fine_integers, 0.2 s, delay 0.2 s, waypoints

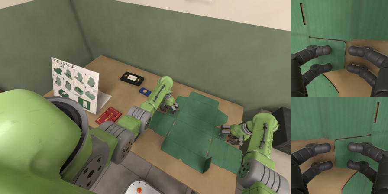R 625 -225 6, -1 26 -96, 1 96 26, 26, tips 18 -21 130, 18 21 131, -18 21 131, -18 -21 130. L 628 152 6, -1 -26 -97, 0 97 -26, 26, tips 18 21 130, 18 -21 131, -18 -21 131, -18 21 131. Base. Camera 102 39 777, 55 33 -77, 51 -86 0
62500,-22514,601,-78,-31079,-4157,2632,1846,-2129,13026,1842,2104,13081,-1842,2103,13081,-1842,-2086,13035,62754,15193,624,-66,-31043,4115,2635,1843,2143,13033,1842,-2092,13074,-1842,-2092,13074,-1842,2140,13064,0,0,0

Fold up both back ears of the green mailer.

62453,-21217,144,-95,-31117,-4136,2627,1846,-2133,13018,1842,2129,13093,-1842,2128,13092,-1842,-2110,13046,62695,13898,149,-44,-31062,4346,2596,1843,2146,13122,1842,-2085,13084,-1842,-2085,13084,-1842,2135,13100,38,29,0
